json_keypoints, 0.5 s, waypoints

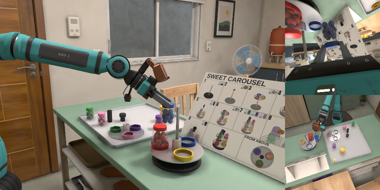R 711 -261 172, 73 -37 -58, 45 89 0, 45. Camera 328 -1010 400, 34 91 -23, 94 -35 0
{"arm": {"points": [623.6, -217.1, 242.1, 696.0, -290.0, 172.3, 725.4, -232.3, 172.5]}}

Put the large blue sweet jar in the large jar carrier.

{"arm": {"points": [660.9, -294.1, 224.0, 723.0, -374.7, 154.7, 755.8, -330.7, 154.6]}}
